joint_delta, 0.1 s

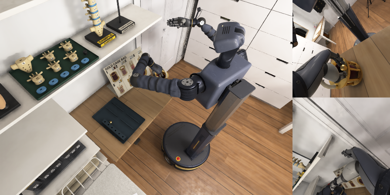R joints 48 43 -25 102 -89 43 -111, 601 -123 1340, 1 100 -4, 100 -1 -9, 96, tips 15 -12 123, 21 106 124, 4 106 125, -13 107 122, -28 104 102. L joints 74 33 -91 80 117 -79 -112, 480 102 984, 9 -15 -99, 86 50 0, 25, tips 15 -27 124, 24 -66 126, 7 -67 126, -10 -42 57, -22 -41 52. Torso joints 827. Base. Camera -258 742 2058, 47 -33 -82, -57 -82 0

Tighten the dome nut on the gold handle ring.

R499500500500500499500500t500500500 L489586495617461690741501t500500500i500499500m500501500r500502505l501501505 B500500500
